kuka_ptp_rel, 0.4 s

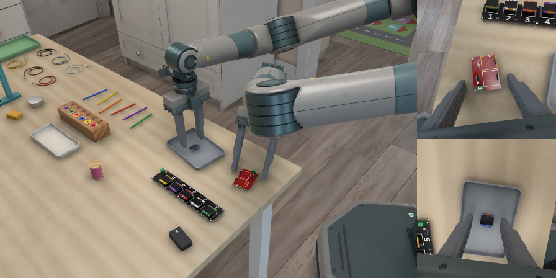R joints 71 -5 -61 50 -122 99 90, 721 60 800, -4 4 -100, -68 -73 0, 51. L joints 87 18 -111 109 -108 102 166, 543 156 778, 16 51 -85, 95 -31 0, 77. Torso joints 636. Camera 502 1021 1581, 14 -77 -62, -99 -14 -4

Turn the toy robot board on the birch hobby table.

L: PTP_REL {A1 -0.05, A2 0.02, A3 0.06, A4 -0.11, A5 0.05, A6 -0.02, A7 -0.16}
L: GRIP(39.1)
